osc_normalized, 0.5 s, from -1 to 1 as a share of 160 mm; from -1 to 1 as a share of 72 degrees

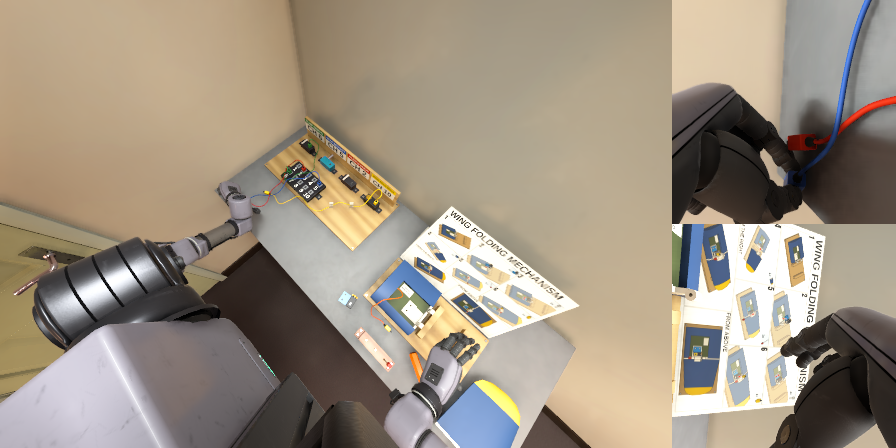R 343 -266 205, 60 -62 -51, 78 60 17, 96, tips 15 -12 123, 26 105 124, 5 106 125, -16 106 122, -40 102 103. L 181 689 17, -47 47 -74, -62 -77 -10, 0, tips 13 -35 124, 21 -55 126, 5 -44 66, -11 -40 58, -27 -38 54. Base. Head 46 69. Camera 199 40 873, 25 26 -93, 72 -70 0

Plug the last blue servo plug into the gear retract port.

[0.000, 0.000, 0.000, 0.000, 0.000, 0.000, -1.00, 0.000, 0.000, 0.000, 0.000, 0.000, 0.000, 0.000, 0.000, 0.000, 0.000, 0.000, 0.000, 0.000, 0.000, 0.000, 0.300, -0.134, 0.241, -0.040, -0.133, 0.098, 1.00, -0.003, 0.058, 0.021, 0.006, -0.054, 0.026, 0.000, -0.006, -0.009, -0.001, -0.014, -0.002, -0.001, -0.005, -0.010, 0.000, 0.000, 0.000, 0.000, 0.000]
